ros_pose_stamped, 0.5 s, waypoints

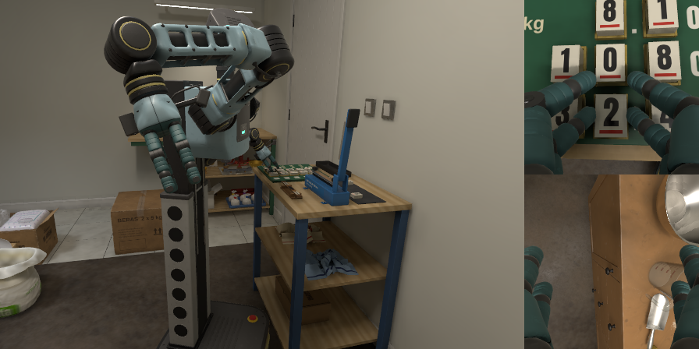R 164 -655 320, 40 -13 -91, 38 -88 30, 112, tips 19 -66 131, 19 66 131, -19 66 131, -19 -66 131. L 154 551 46, 51 30 -80, 41 -91 -8, 25, tips 19 21 131, 19 -21 131, -19 -21 131, -19 21 131. Base. Camera 369 -1118 468, -16 95 -27, 99 17 2
right_pose: {position: {x: 0.1637, y: -0.6550, z: 0.3202}, orientation: {x: 0.951, y: 0.219, z: 0.184, w: 0.113}}
right_gripper: {position: 0.1117}
right_thumb: {thumb_x: 0.0186, thumb_y: -0.0659, thumb_z: 0.1312}
right_index: {index_x: 0.0186, index_y: 0.0657, index_z: 0.1312}
right_middle: {middle_x: -0.0186, middle_y: 0.0657, middle_z: 0.1312}
right_ring: {ring_x: -0.0186, ring_y: -0.0657, ring_z: 0.1312}
left_pose: {position: {x: 0.1540, y: 0.5509, z: 0.0463}, orientation: {x: -0.931, y: -0.188, z: -0.295, w: 0.104}}
left_gripper: {position: 0.0254}
left_thumb: {thumb_x: 0.0186, thumb_y: 0.0208, thumb_z: 0.1312}
left_index: {index_x: 0.0186, index_y: -0.0208, index_z: 0.1308}
left_middle: {middle_x: -0.0186, middle_y: -0.0215, middle_z: 0.1309}
left_ring: {ring_x: -0.0186, ring_y: 0.0211, ring_z: 0.1307}
base: {forward: 0.0000, left: 0.0000, turn_left: 0.000}

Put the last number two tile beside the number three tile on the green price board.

right_pose: {position: {x: 0.1635, y: -0.6549, z: 0.3203}, orientation: {x: 0.951, y: 0.219, z: 0.184, w: 0.114}}
left_pose: {position: {x: 0.1500, y: 0.5527, z: 0.0421}, orientation: {x: -0.918, y: -0.199, z: -0.335, w: 0.074}}
left_gripper: {position: 0.0258}
left_thumb: {thumb_x: 0.0186, thumb_y: 0.0209, thumb_z: 0.1313}
left_index: {index_x: 0.0186, index_y: -0.0211, index_z: 0.1309}
left_middle: {middle_x: -0.0186, middle_y: -0.0163, middle_z: 0.1293}
left_ring: {ring_x: -0.0186, ring_y: 0.0156, ring_z: 0.1297}
base: {forward: -0.0001, left: 0.0001, turn_left: 0.000}
